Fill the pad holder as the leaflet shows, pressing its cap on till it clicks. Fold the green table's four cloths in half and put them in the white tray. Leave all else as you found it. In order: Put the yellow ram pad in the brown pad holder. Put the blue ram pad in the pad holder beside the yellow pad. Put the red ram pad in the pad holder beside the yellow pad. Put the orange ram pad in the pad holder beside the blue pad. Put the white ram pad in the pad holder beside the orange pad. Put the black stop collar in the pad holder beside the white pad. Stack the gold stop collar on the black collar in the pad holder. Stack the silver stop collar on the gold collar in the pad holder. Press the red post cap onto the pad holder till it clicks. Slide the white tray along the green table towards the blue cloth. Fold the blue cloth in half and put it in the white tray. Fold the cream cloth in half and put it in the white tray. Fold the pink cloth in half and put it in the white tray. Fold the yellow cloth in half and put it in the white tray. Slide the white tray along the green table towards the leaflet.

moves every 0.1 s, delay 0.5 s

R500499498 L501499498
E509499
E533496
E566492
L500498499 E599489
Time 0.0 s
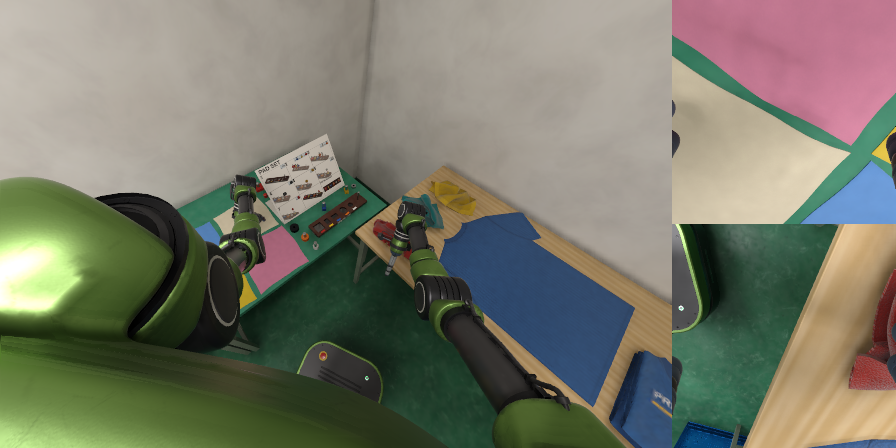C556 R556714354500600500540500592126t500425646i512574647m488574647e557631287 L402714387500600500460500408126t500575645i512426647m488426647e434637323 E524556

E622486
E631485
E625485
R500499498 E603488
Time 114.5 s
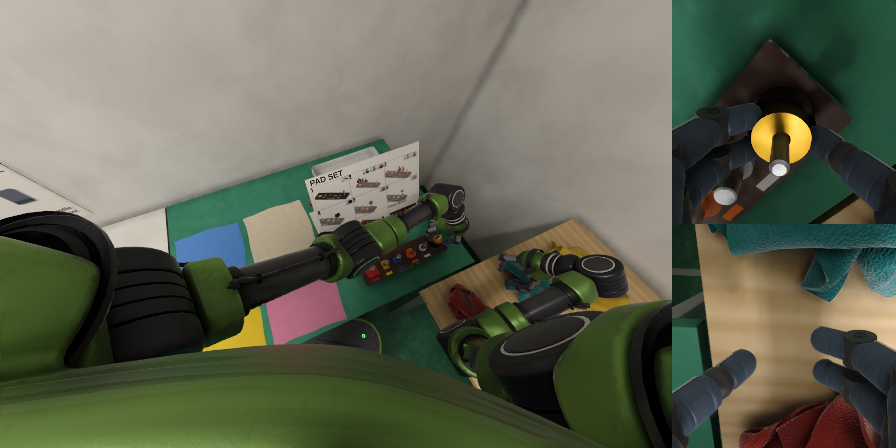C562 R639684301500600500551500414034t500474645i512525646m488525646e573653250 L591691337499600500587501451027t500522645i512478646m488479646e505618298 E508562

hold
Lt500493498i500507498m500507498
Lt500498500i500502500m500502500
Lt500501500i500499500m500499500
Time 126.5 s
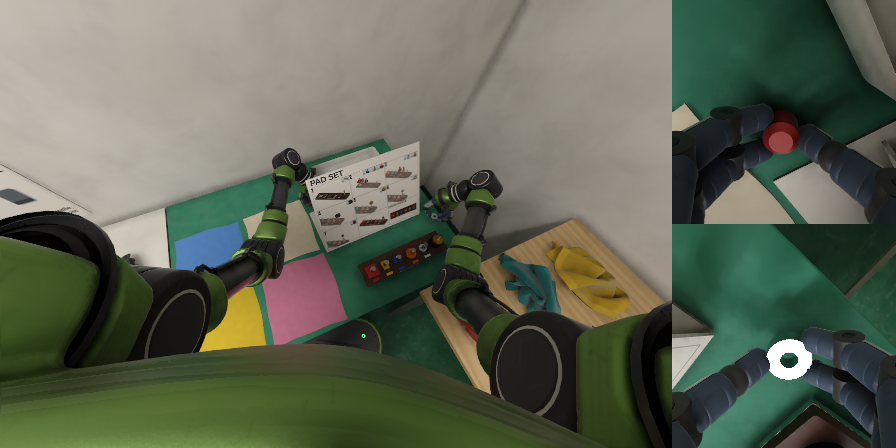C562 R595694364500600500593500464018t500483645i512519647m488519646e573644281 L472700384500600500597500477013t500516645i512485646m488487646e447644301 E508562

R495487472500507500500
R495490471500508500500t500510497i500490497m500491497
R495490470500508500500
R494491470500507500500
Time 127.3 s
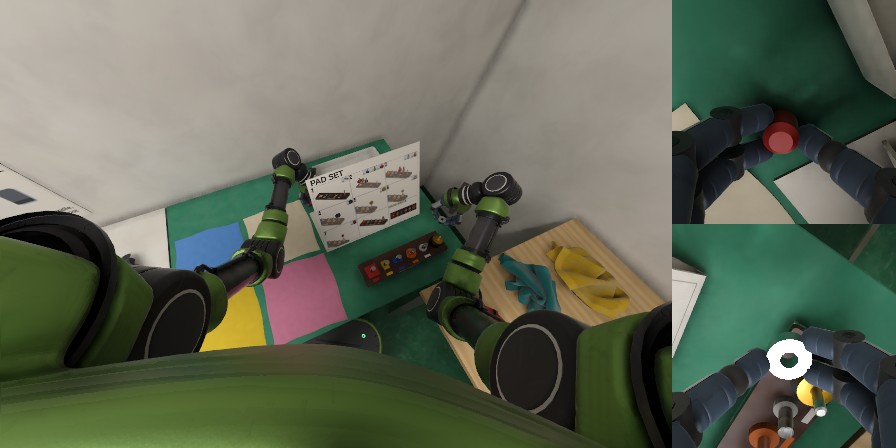C562 R593679351500600500586500448018t500483645i512519647m488519646e569650269 L472700384500600500597500477013t500516645i512485646m488487646e447644302 E508562

R498507492
hold
hold
hold
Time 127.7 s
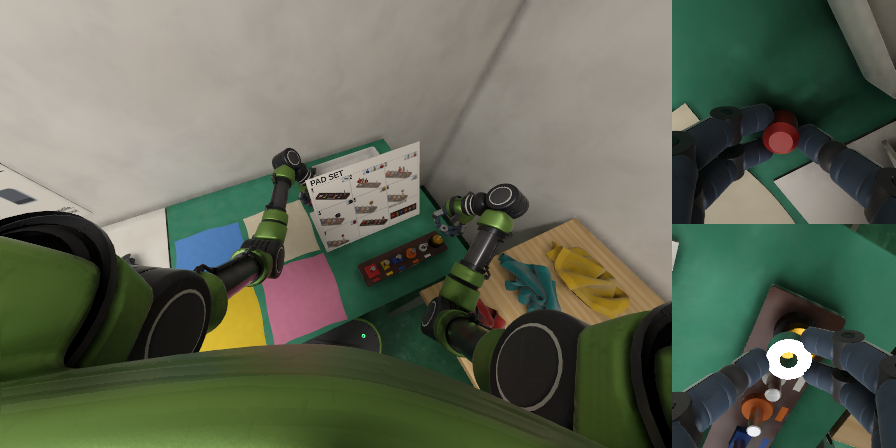C562 R591676341500600500581500441018t500483645i512519647m488519646e565653261 L472700384500600500597500477013t500516645i512485646m488487646e447644302 E508562

hold
R500500499
R500501499
hold
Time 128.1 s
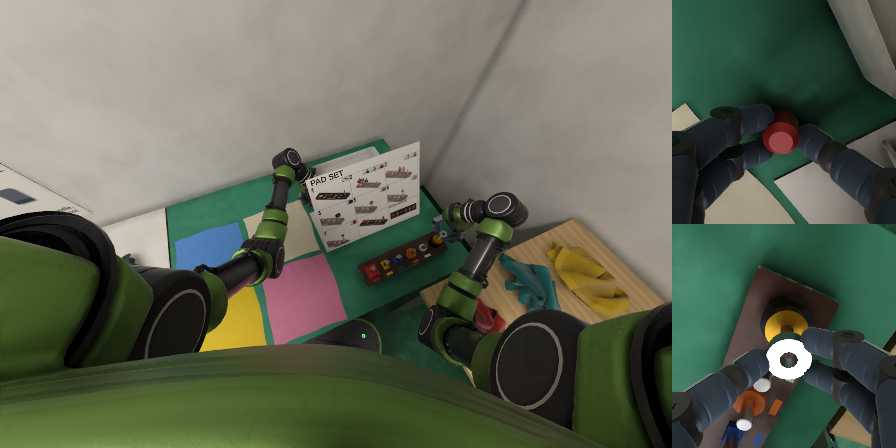C562 R590678337500600500579500439018t500483645i512519647m488519646e563654257 L472700384500600500597500477013t500516645i512485646m488487646e447644302 E508562

R499502500
R499503500
R499504500
R500505499
R500506499
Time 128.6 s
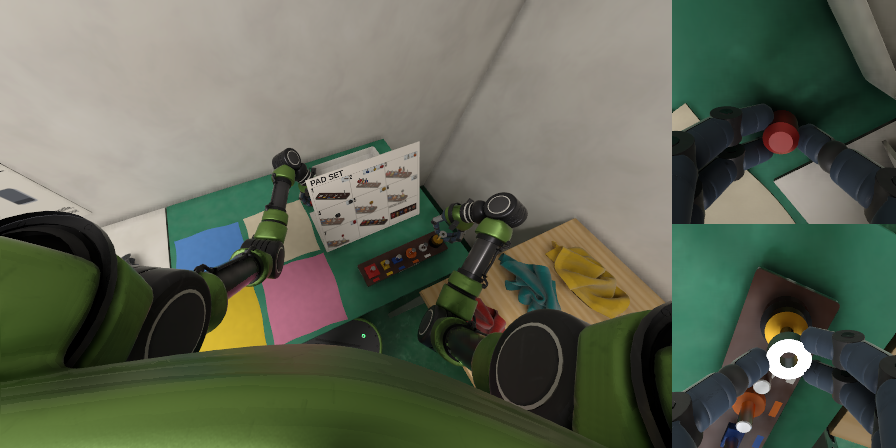C562 R590679337500600500580500439018t500483645i512519647m488519646e563654257 L472700384500600500597500477013t500516645i512485646m488487646e447644302 E508562

R500506499
R500506499
R500506499
R500506499
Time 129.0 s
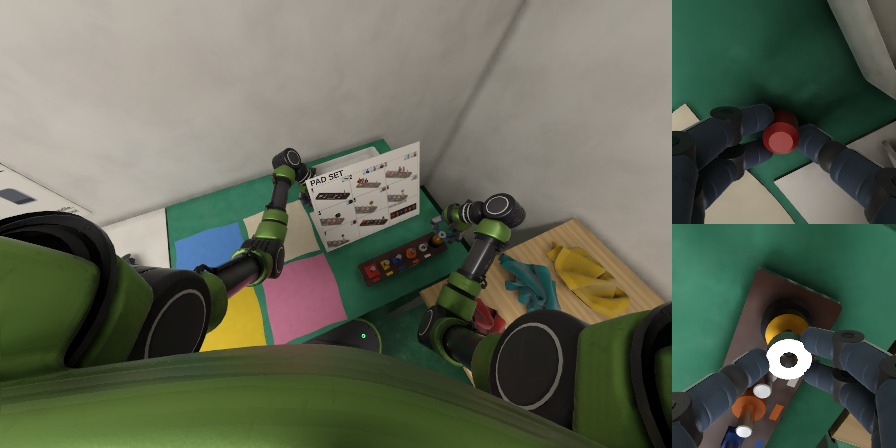C562 R590680337500600500579500439018t500483645i512519647m488519646e563654257 L472700384500600500597500477013t500516645i512485646m488487646e447644302 E508562

R499506499
R499506499
R499506499
R500506499
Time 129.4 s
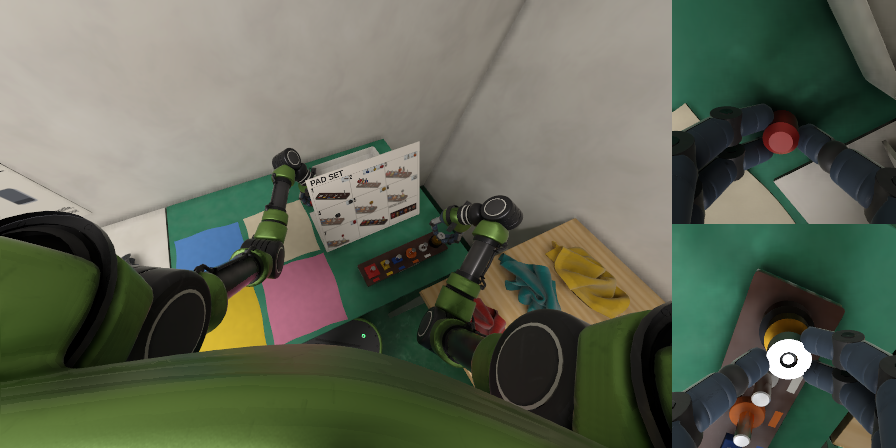C562 R590683337500600500580500439018t500483645i512519647m488519646e562654256 L472700384500600500597500477013t500516645i512485646m488487646e447644302 E508562

R500506499
R500506499
R500499499
hold
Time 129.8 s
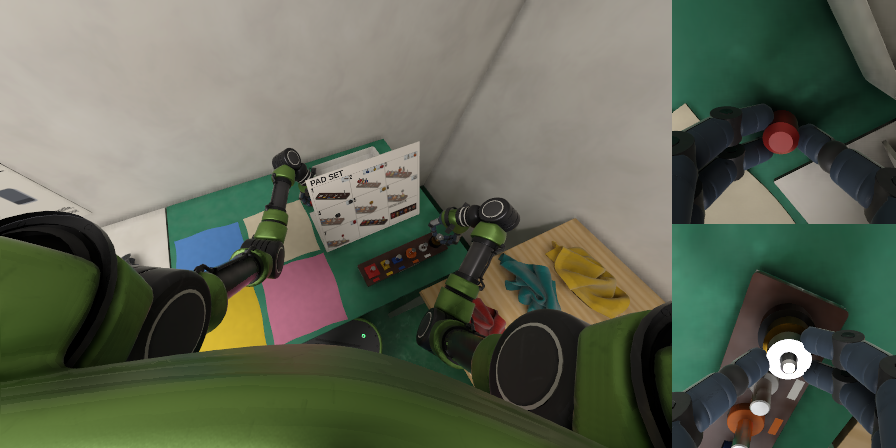C562 R590685337500600500579500439018t500483645i512519647m488519646e562654256 L472700384500600500597500477013t500516645i512485646m488487646e447644302 E508562

hold
hold
hold
hold
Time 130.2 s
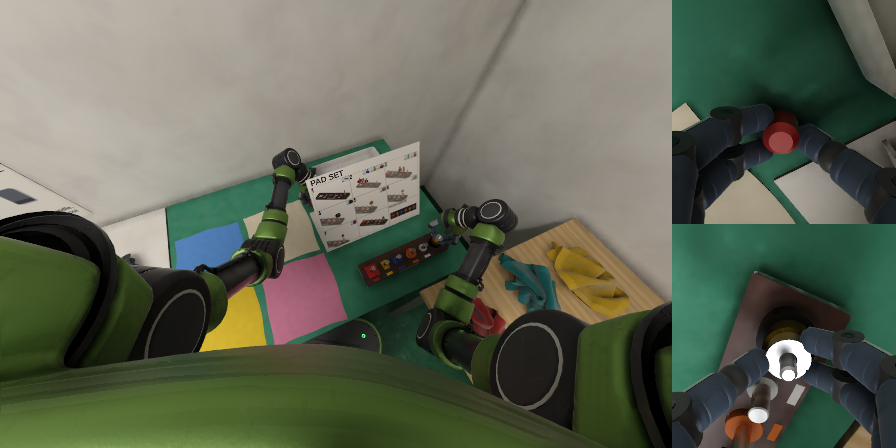C562 R591687338501600500579500439018t500483645i512518646m488518646e562654255 L472700384500600500597500477013t500516645i512485646m488487646e447644302 E508562

Rt500509497i500493498m500493498
Rt500504499i500497499m500497499
Rt500499500i500501500m500501500
Rt500498500i500502500m500502500
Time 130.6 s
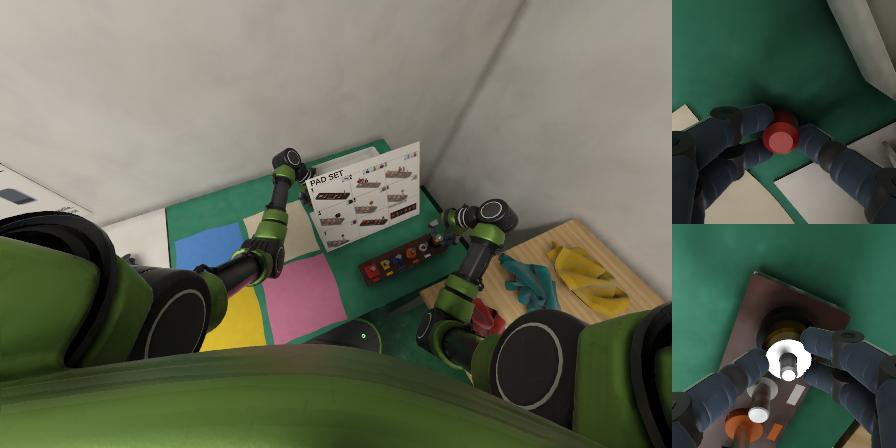C562 R590686337500600500580500439018t500483645i512519647m488518646e562654255 L472700384500600500597500477013t500516645i512485646m488487646e447644302 E508562

Rt500497500i500503500m500503500
Rt500496500i500504500m500504500
Rt500490500i500508500m500508500
Rt500492500i500506500m500506500
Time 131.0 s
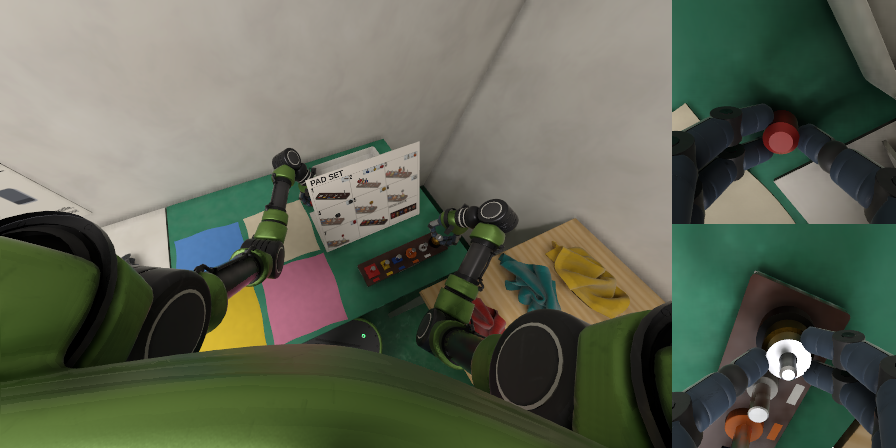C562 R590686337500600500580500439021t500481646i512520647m488520646e562654255 L472700384500600500597500477013t500516645i512485646m488487646e447644302 E508562

hold
hold
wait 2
R499495499 L499493500t500489496i500511496m500510496
R499490499500501500500 L498486500t500482492i500516493m500515493
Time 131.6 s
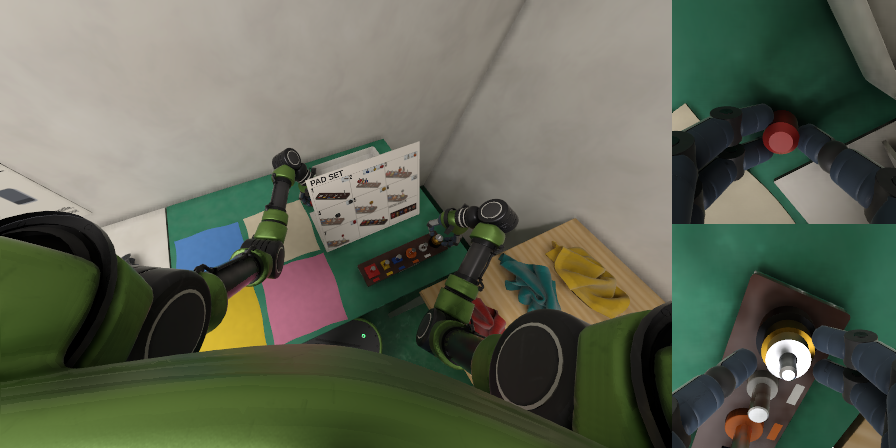C562 R590686337500600500580500439037t500473646i512527647m488527646e562654255 L472700384500600500597500477013t500516645i512485646m488487646e447644302 E508562

R501482498500503500500 L491477498500499500500t500480490i500518492m500517492
R505477495500505500500 L483473495500497500500
R513477489500507500500 L470477490500492500500t500480491m500516493
R520482483500508500500 L460484484500487500500i500518492
R526490478500508500500 L453490481500483500500
R529496476500508500500 L452494479500481500500
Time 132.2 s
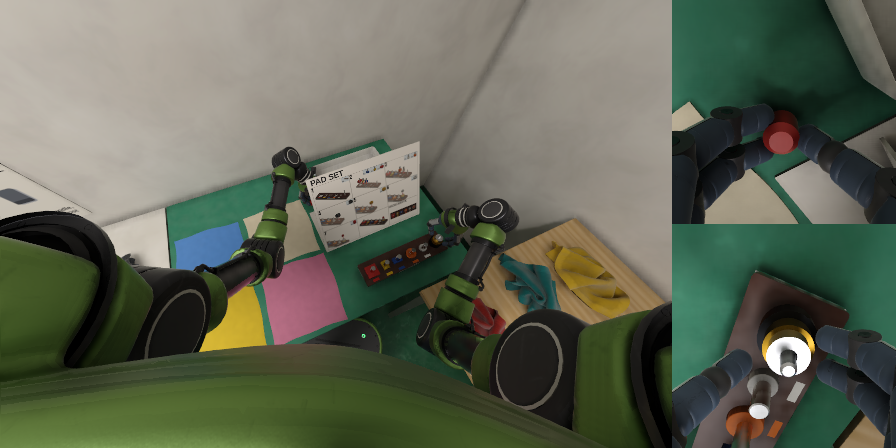C562 R590685337500600500579500439040t500471646i512528647m488528646e562654255 L472698384500600500597500476012t500515645i512486646m488488646e447643302 E508562

R530500476500508500500 L455496474499481500500
R531501476499509499500 L461496468499482501500
R531501476499509499500 L476496459500486501500
R531501476500509499500 L493496452500490501500
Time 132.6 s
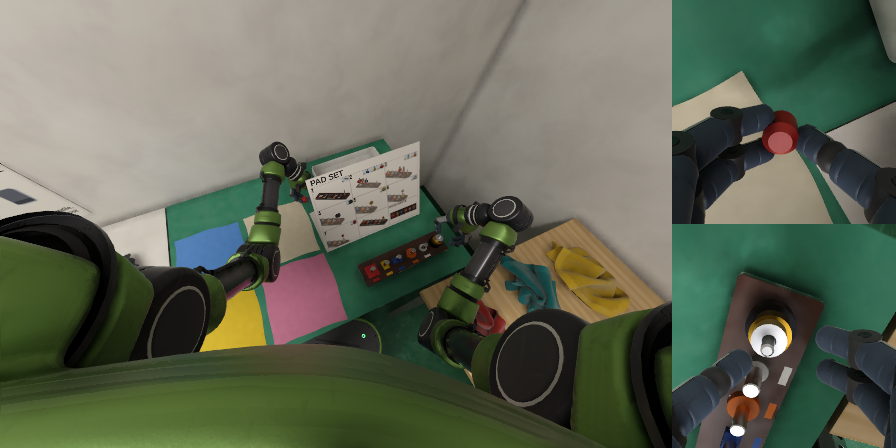C562 R593678335500600500575500434040t500471646i512528647m488528646e563654255 L465690382500600500598500483011t500515644i512486646m488488646e444646298 E508562

R531501475500508500500 L508497448500492500500
R531501475500508500500 L516497448499493500500
R531501476500509500500 L520498449499494500500
R531501476500509499500 L521498450500494500500
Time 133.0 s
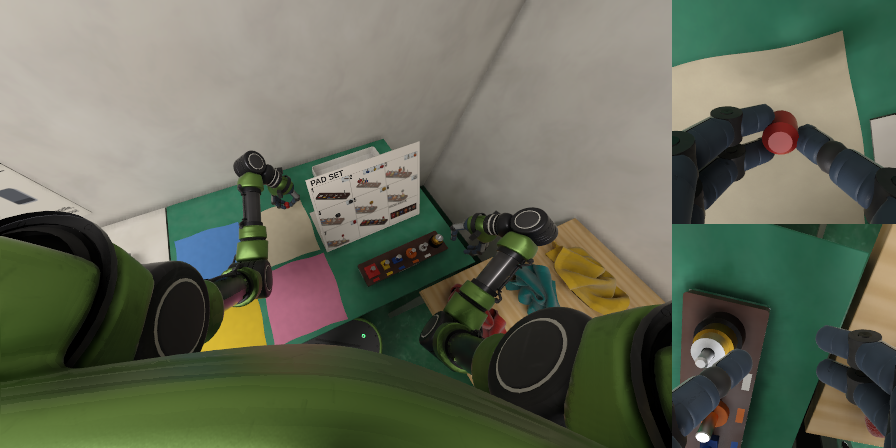C562 R605677326500600500567500426040t500471646i512528647m488528646e564654253 L446688373501600500600499508011t500515644i512486646m488488646e439650287 E508562

R530501476499509499500 L520498450500494500500
R530501476499508499500 L520497450500493500500
R528501478500508500500 L522497450499493500500
R525500480500507500500 L525497452500494499500
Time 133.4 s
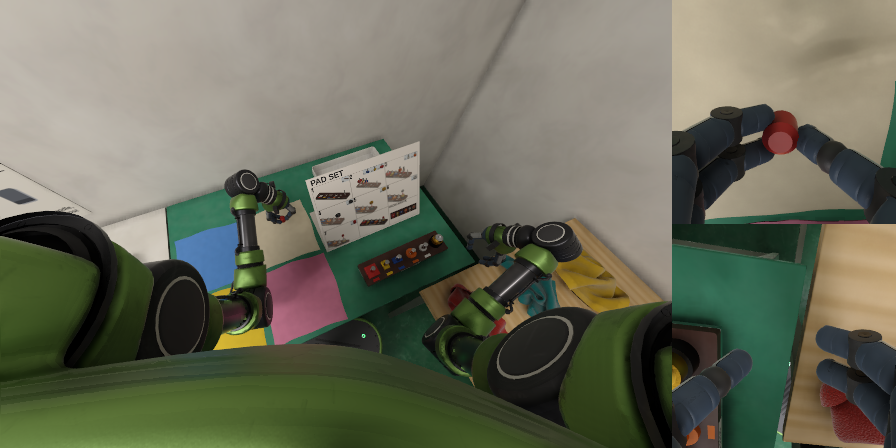C562 R615678319500600500560500420040t500471646i512528647m488528646e566654251 L446687358500600501598500519011t500515644i512486646m488488646e441655269 E508562

R519500485500506500500 L531496458
R512500489 L538495465500500499500
R506499494500502499500 L545494476500504500500
R502499497 L549493485499507500500
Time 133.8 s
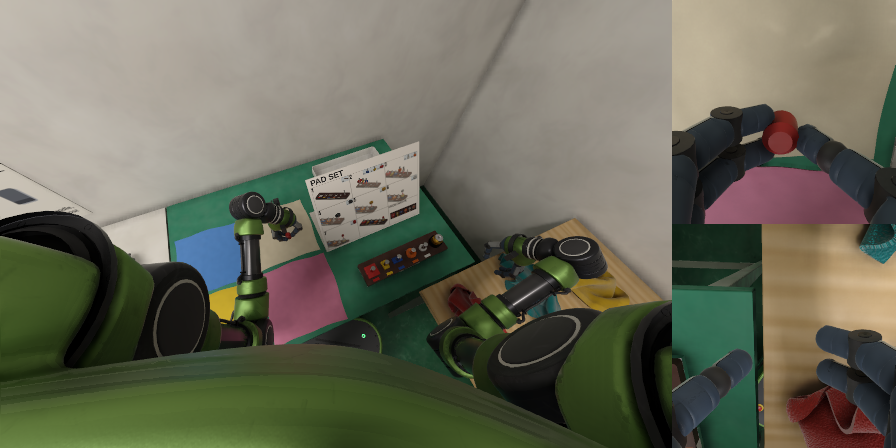C562 R628678309500600500549500413040t500471646i512528647m488528646e569654251 L454686337499600501596500528011t500515644i512486646m488488646e444656250 E508562

L552492491500509499500
L553492494500510499500
L553492495500510499500
L553492495499510499500
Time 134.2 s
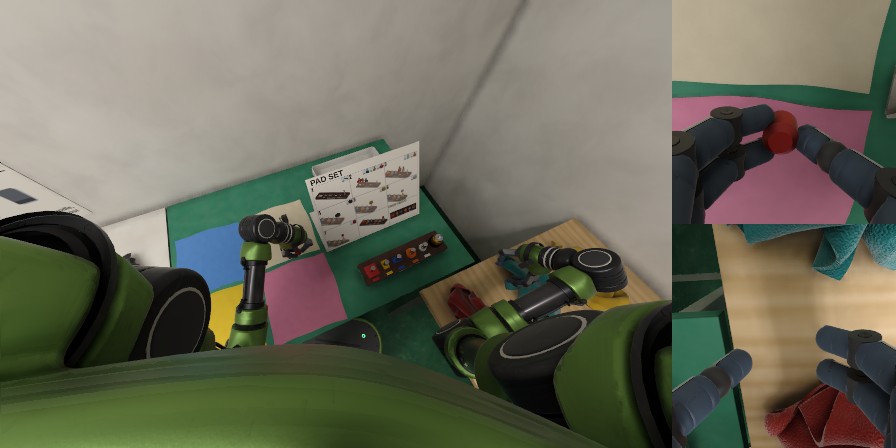C562 R635679304500600500542500409040t500471646i512528647m488528646e571653251 L465684322500600501595500533011t500515644i512486646m488488646e441653234 E508562

L553492495499509499500
L554492496500509499500
L554493498500509499500
L553493501500510499500
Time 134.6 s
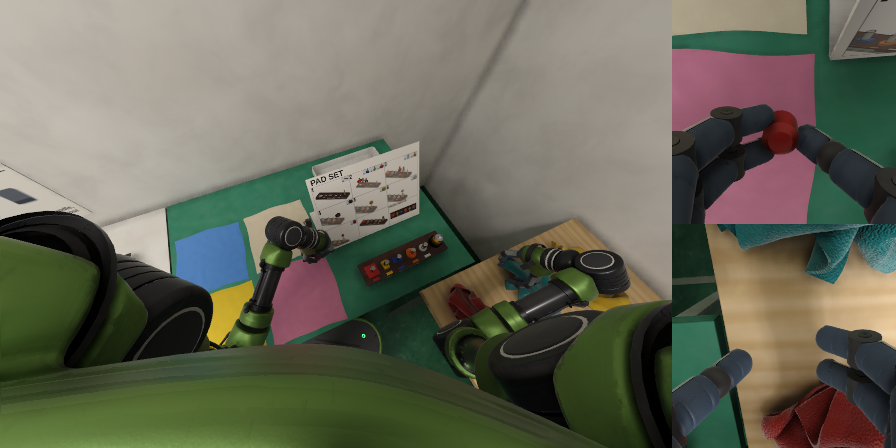C562 R636679303500600500542500409040t500471646i512528647m488528646e572653250 L484682318499600501597501523011t500515644i512486646m488488646e436654238 E508562

L553494504500510499500
L552495508500510499500
L552496511500511499500
L551496513500511499500
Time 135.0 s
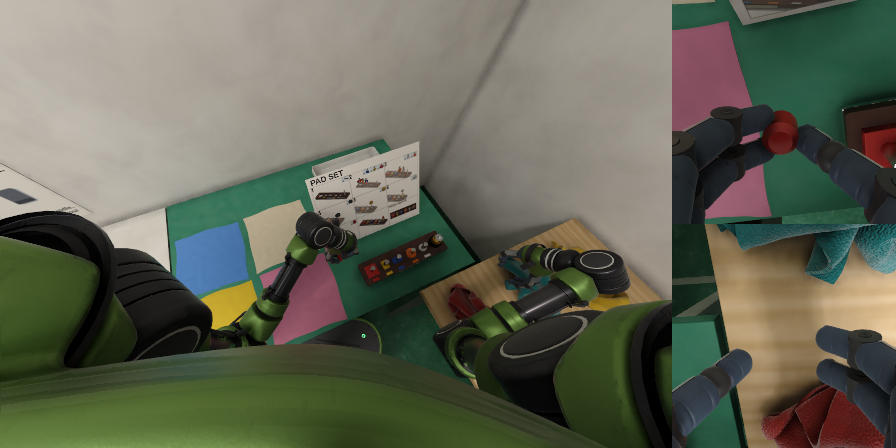C562 R636679303501600500542500409040t500471646i512528647m488528646e571653250 L503679316499600500599501512011t500515644i512486646m488488646e438655249 E508562

L551496514500511499500
L551496514500510499500
L551496514500510499500
L551497514500511499500
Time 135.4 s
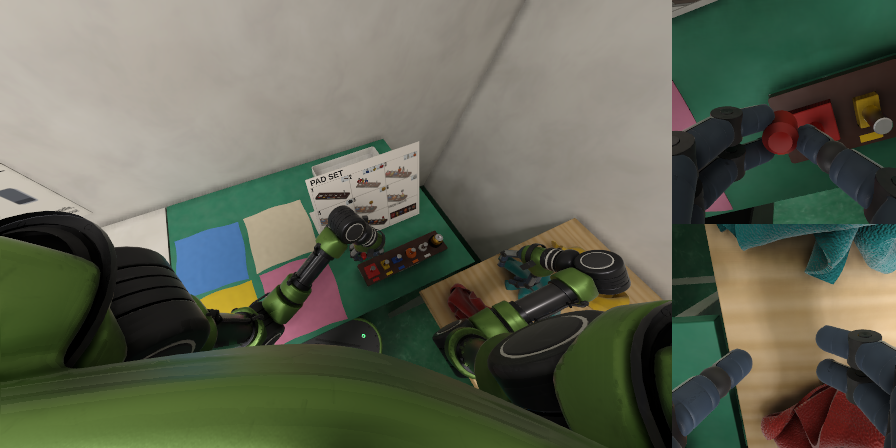C562 R636679303501600500542500409040t500471646i512528647m488528646e571653250 L522678317499600500600501499011t500515644i512486646m488488646e449656261 E508562

L551497514500511499500
L551496514500511499500
L550496515500510499500
L550496514500510499500
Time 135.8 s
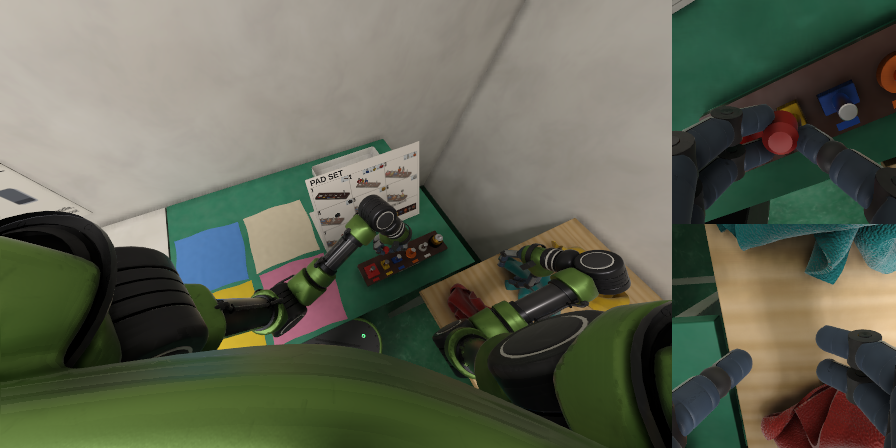C562 R636679303501600500542500409040t500471646i512528647m488528646e571653250 L541677322499600500599501486011t500515644i512486646m488488646e463652273 E508562

L550496514501510499500
L550497514501510499500
L547498513501509499500
L541501511500508499500
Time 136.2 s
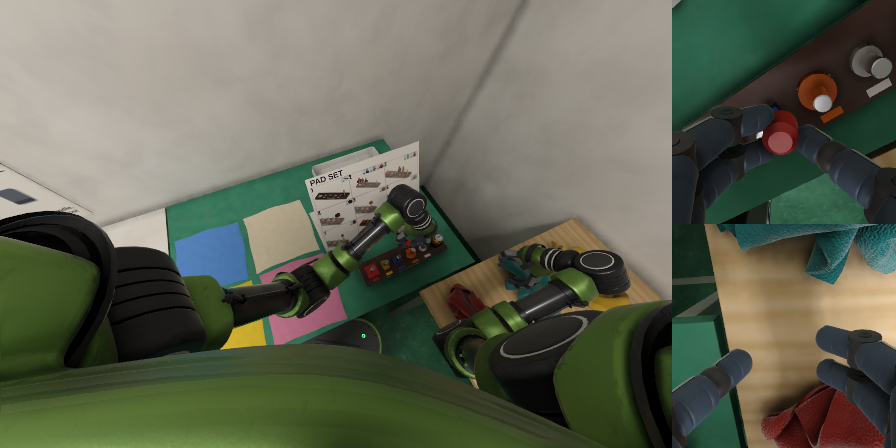C562 R636679303501600500542500409040t500471646i512528647m488528646e571653250 L560676328499600500596501472011t500515644i512486646m488488646e478645282 E508562

L528505508t500481492i500519491
L515508504
L505507501
hold
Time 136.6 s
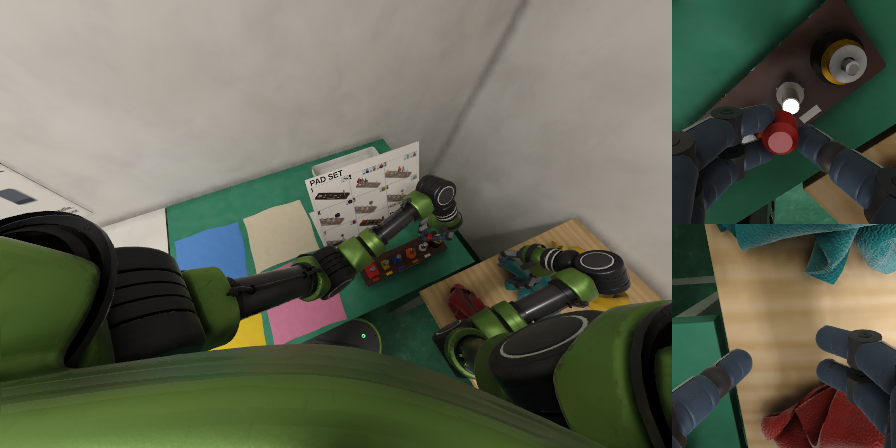C562 R636679303501600500542500409040t500471646i512528647m488528646e571653250 L579675333499600500592501460011t500515644i512486646m488488646e493633291 E508562

hold
hold
hold
L498500500
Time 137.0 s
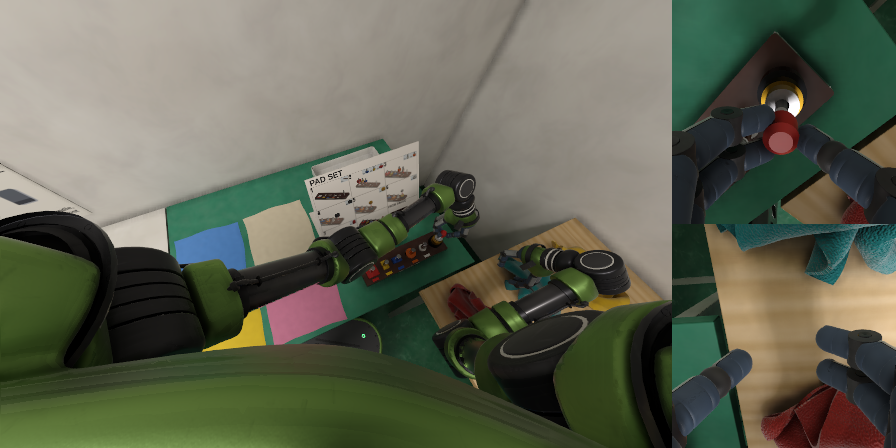C562 R636679303500600500542500409040t500471646i512528647m488528646e570653250 L591677336499600499589500454011t500515644i512486646m488488645e503621296 E508562

L497501500501500499500
L497502500
L497502500501500499500
L497502500
L498502499
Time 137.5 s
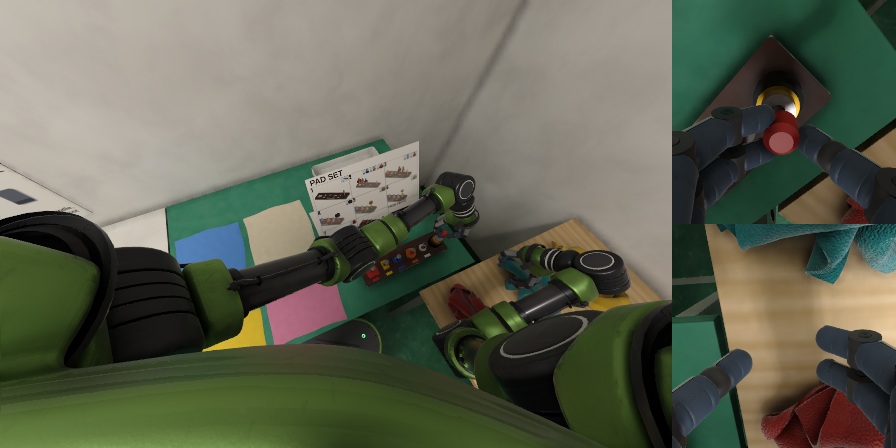C562 R636679303500600500542500409040t500471646i512528647m488528646e571653250 L591678337500600500589500454011t500515644i512486646m488488645e504621297 E508562

L498503499
L499503499
L499503499
L499503499
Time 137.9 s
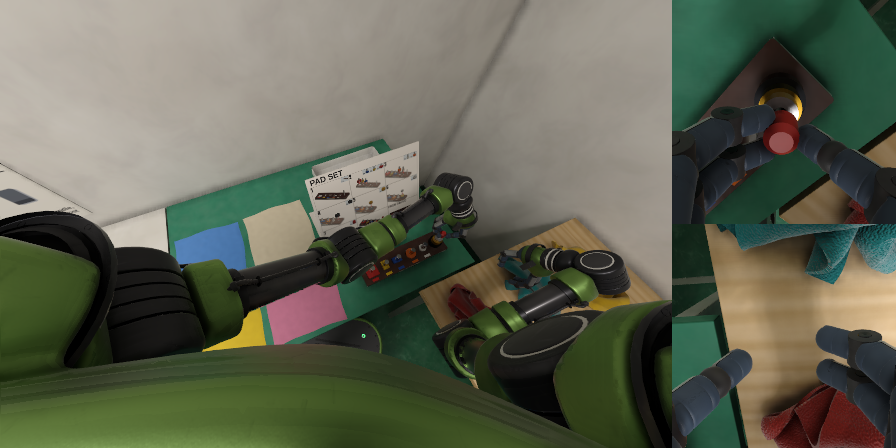C562 R636679303500600500542500409040t500471646i512528647m488528646e571653250 L591679337501600501589500454011t500515644i512486646m488488645e503622296 E508562

L499503499
L499503499
L499503499
L499503499
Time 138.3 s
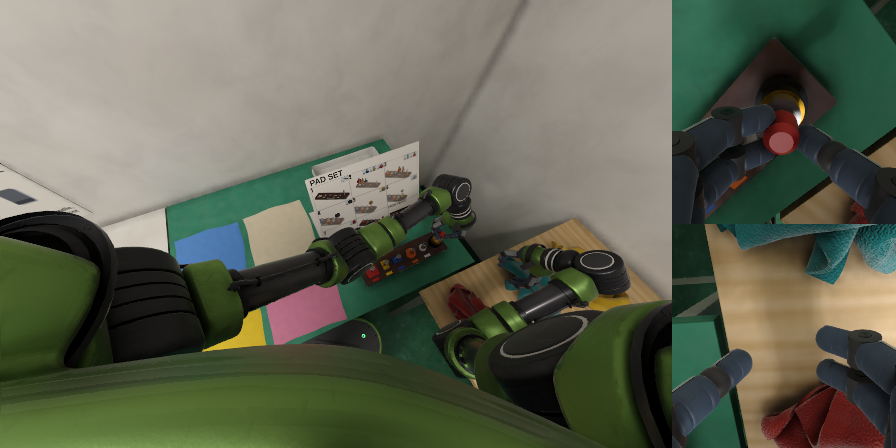C562 R636679303500600500542500409040t500471646i512528647m488528646e571653250 L590680337501600501589500454011t500515644i512486646m488488645e502622296 E508562

L499503499
L499504499
L499499499
hold
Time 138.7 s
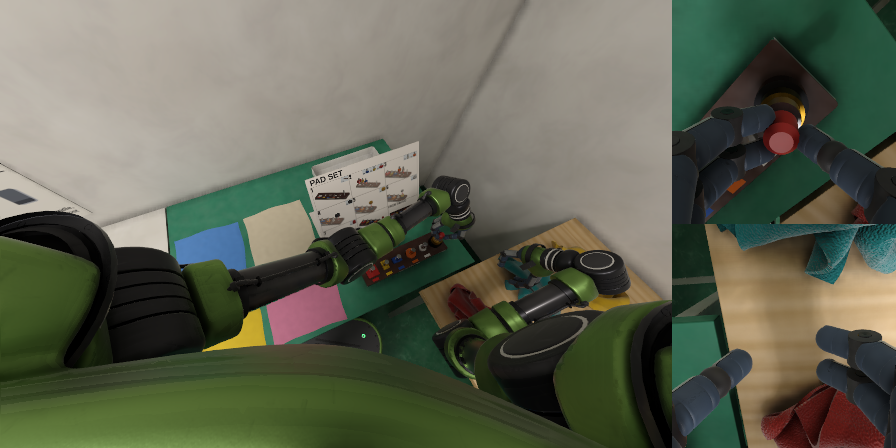C562 R636679303500600500542500409040t500471646i512528647m488528646e571653250 L591682337501600501589500454011t500515644i512486646m488488645e502622296 E508562

hold
hold
hold
hold
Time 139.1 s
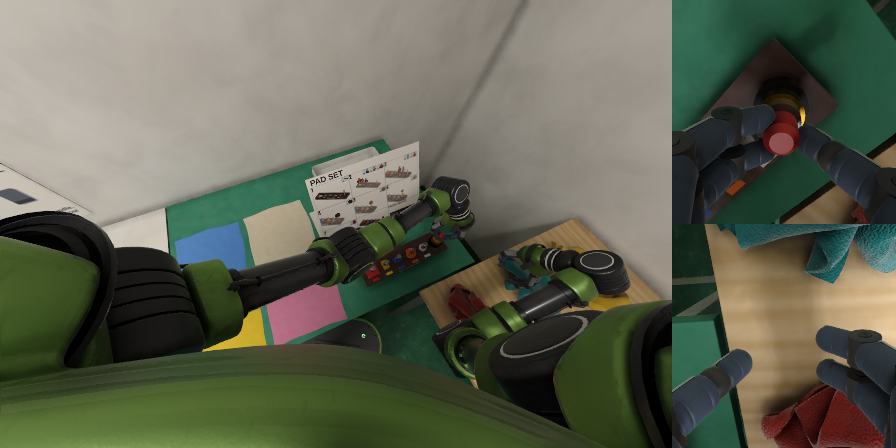C562 R636679303500600500542500409040t500471646i512528647m488528646e571653250 L591682337501600501589500454011t500515644i512486645m488488645e503622297 E508562

hold
L498500499t500475487i500523489m500520491
L498501499t500474486i500524488m500521490
L498502499t500473486
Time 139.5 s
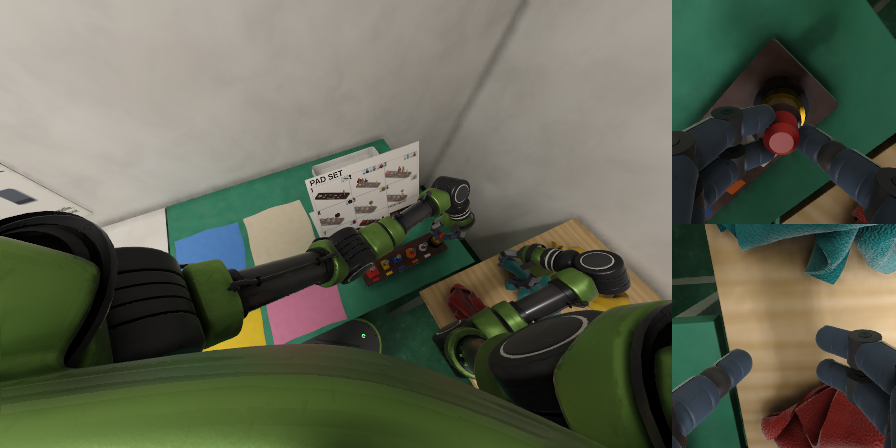C562 R636679303500600500542500409040t500471646i512528647m488528646e571653250 L591682337501600501589500454011t500515644i512486645m488488645e503622296 E508562

L498503499
L498504499
L498505499
hold
L498506499
L499506500
L499507500
L498508500
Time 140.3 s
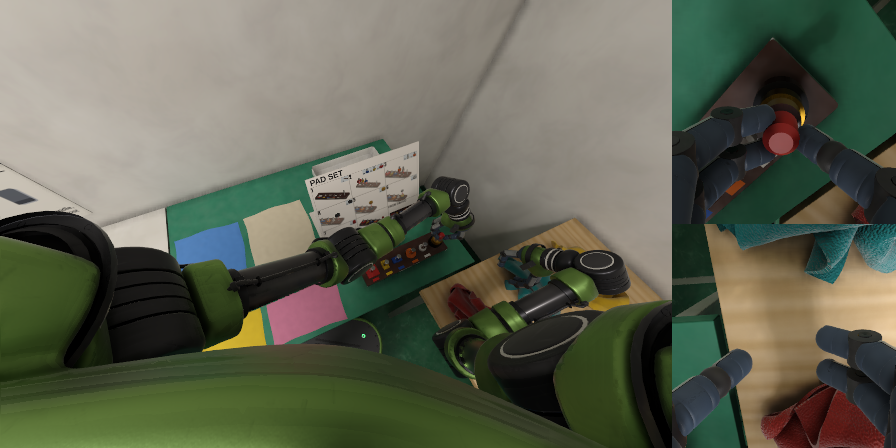C562 R636679303500600500542500409040t500471646i512528647m488528646e571653250 L591682337501600501589499454010t500514644i512486645m488489645e503622296 E508562

L498509500
L498510500
L498511500t500473485i500522490m500521490
hold
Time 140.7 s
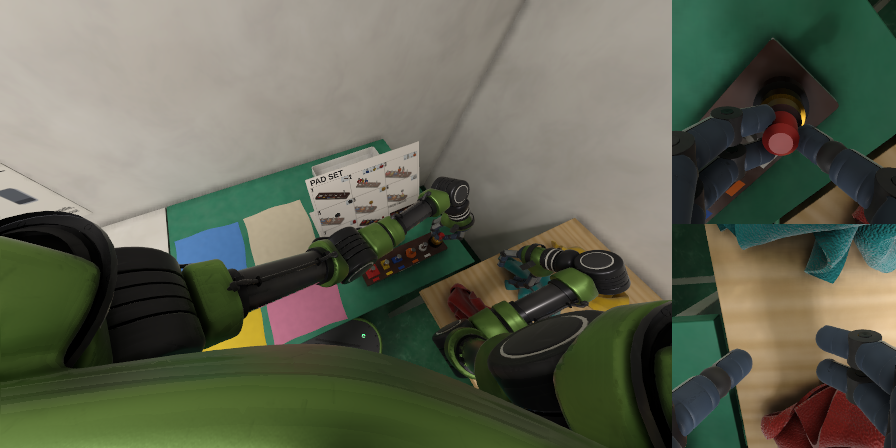C562 R636679303501600500542500409040t500471646i512528647m488528646e571653250 L591682337501600501589499454010t500514644i512486645m488488645e503622297 E508562

L498511500
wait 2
L498508500t500475487i500522491m500520491
L498506500t500478489i500520492m500518492
L498503500t500480490i500518493m500517493
L498501500t500481492i500517494m500516494
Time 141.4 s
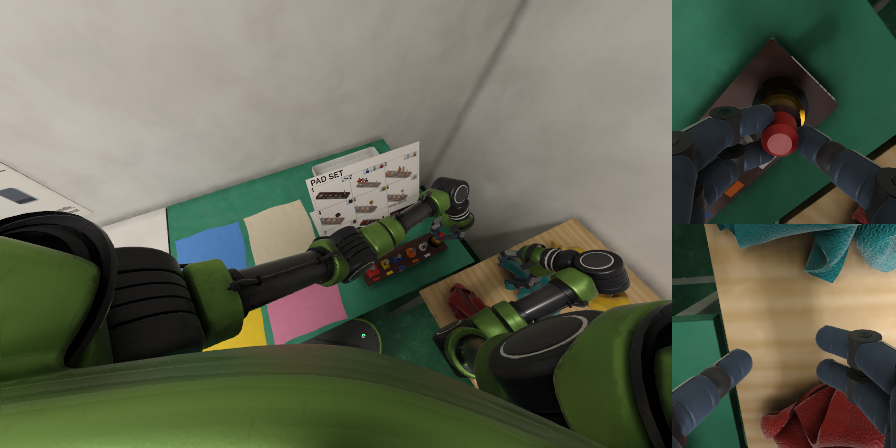C562 R636679303501600500542500409040t500471646i512528647m488528646e572653251 L591683338501600501589499454010t500513643i512485645m488488645e504621297 E508562

L498500500t500482492i500516494m500515494
L498499500m500514494
L498498500t500482492i500515494
L498497500t500483493i500515495
Li500514495m500513495
hold
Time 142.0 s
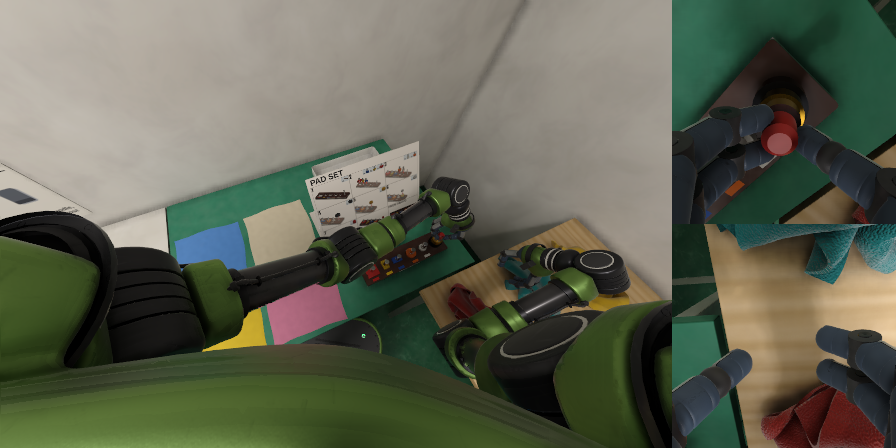C562 R636679303500600500542500409040t500471646i512528647m488528646e571653250 L591682337501600501589500454010t500514643i512485646m488488645e503622297 E508562

hold
hold
hold
hold
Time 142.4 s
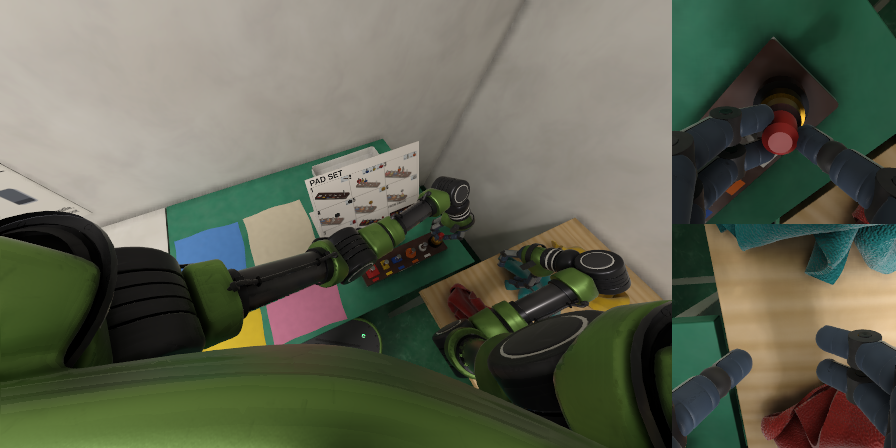C562 R636679303500600500542500409040t500471646i512528647m488528646e571653250 L591682337501600501589500454011t500514644i512485646m488488646e502622296 E508562

hold
Lt500491497i500507498m500506498
Lt500499500i500501500m500501500
Lt500501500i500499500m500499500
Lt500502500i500497500m500497500
Lt500503499i500496499m500496499
Lt500508500i500491500m500489500
Lt500512500i500490500m500486500
Lt500508501m500489501
hold
Lm500498500
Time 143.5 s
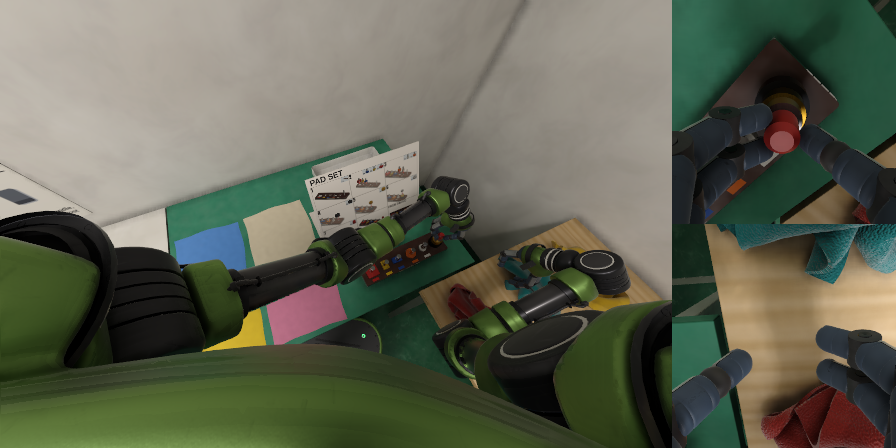C562 R636679303500600500542500409040t500471646i512528647m488528646e571653250 L590682337501600501589500454016t500518645i512484646m488486646e502622296 E508562

hold
hold
L499493499t500501500
L497486498
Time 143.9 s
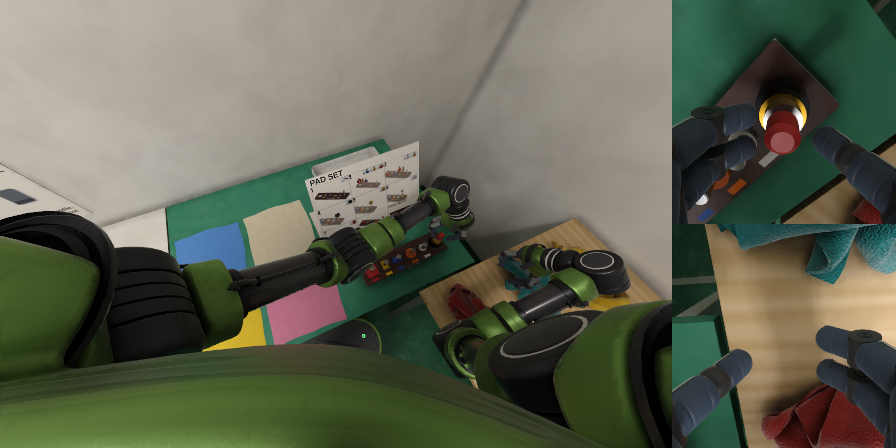C562 R636679303500600500542500409040t500471646i512528647m488528646e571653250 L590682337501600501589500454037t500528645i512474646m488474646e502622296 E508562

L490478496
L480474493
L465479489500496500500
L454487486500492500500
L446496484500489500500
L444501484499489500500
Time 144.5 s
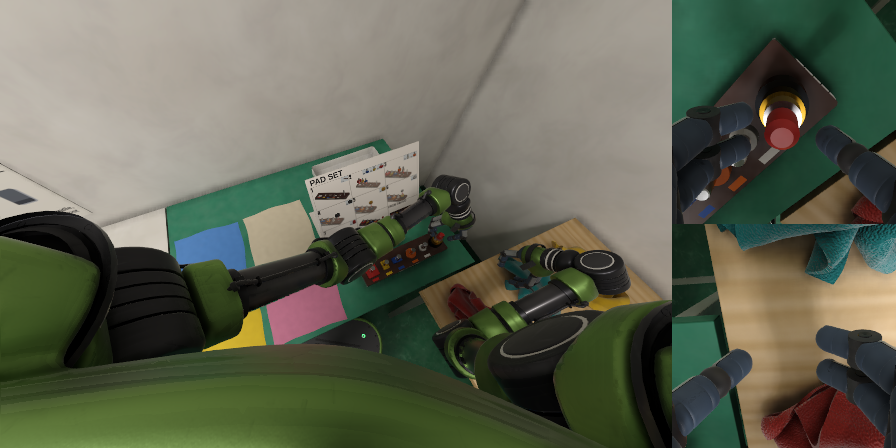C562 R636679303500600500542500409040t500471646i512528647m488528646e571653250 L590680337501600501589500454040t500529646i512473646m488472646e502622296 E508562

L444504483499489501500
L445505483499489501500
L445506483500488501500
L445506483500488501500
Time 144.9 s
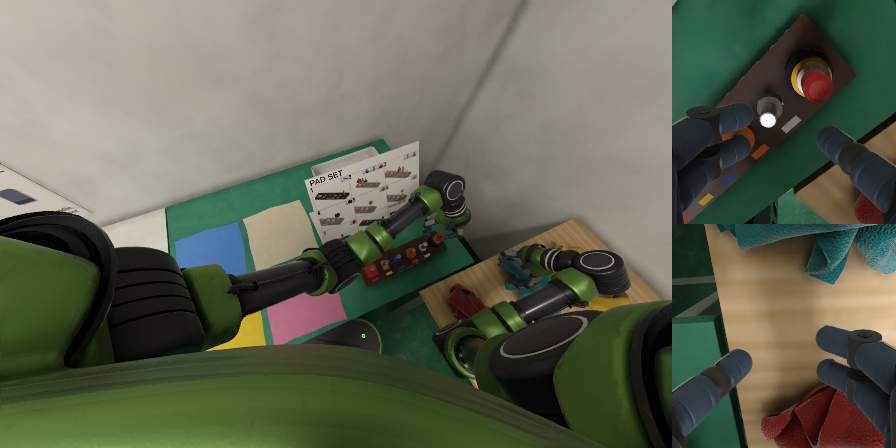C562 R636679303500600500542500409040t500471646i512528647m488528646e571653250 L580672334501600501591499458040t500529646i512473646m488472646e493632292 E508562

L445505483499488501500
L445505483499489501500
L445505484499489501500
L445506485500489501500
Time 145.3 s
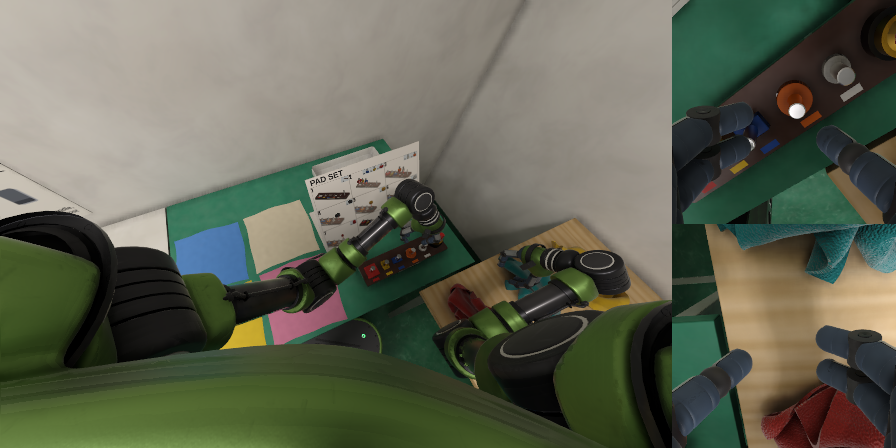C562 R636679303500600500542500409040t500471646i512528647m488528646e571653250 L561673328502600501596499471040t500529646i512473646m488472646e478645283 E508562

L445505486500489501500
L444506488500489501500
L443506491500489500500
L443506493500489500500
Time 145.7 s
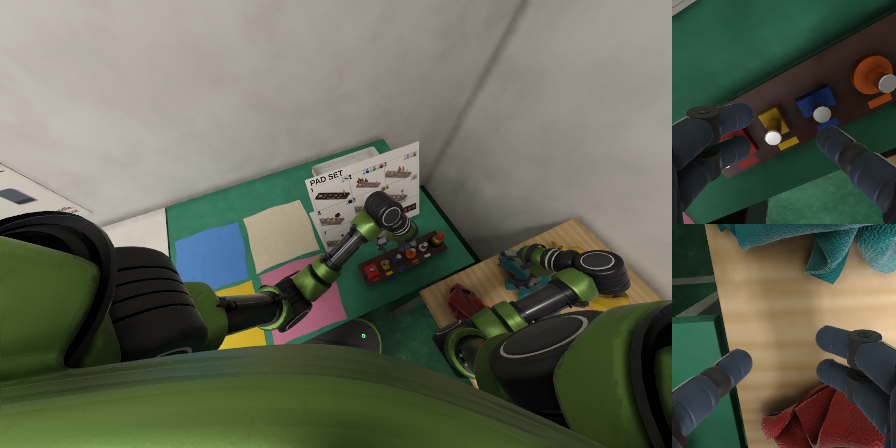C562 R636679303500600500542500409040t500471646i512528647m488528646e571653250 L541675322501600501599499485040t500529646i512473646m488472646e462652273 E508562

L444506496500489500500
L444506499500489501500
L444506501500489501500
L444506503500489501500
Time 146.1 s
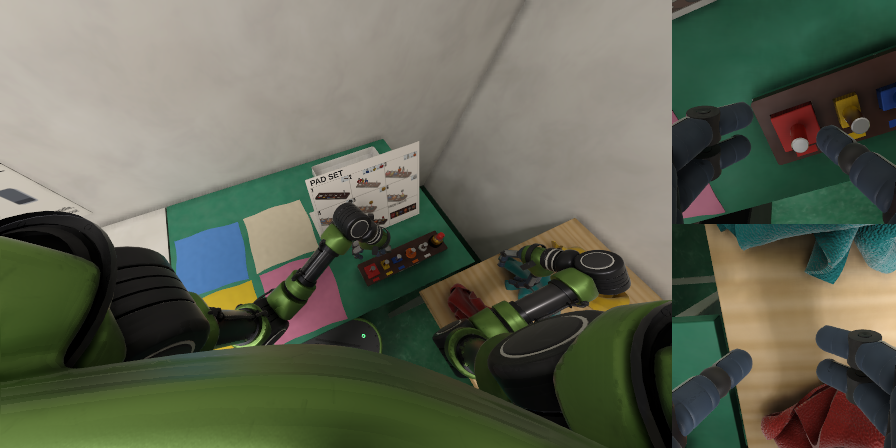C562 R636679303500600500542500409040t500471646i512528647m488528646e571653250 L522677318501600501600499499040t500529646i512473646m488472646e448656261 E508562

L444507504500489501500
L444507506500489501500
L444506510500489501500
L446505515500489501500
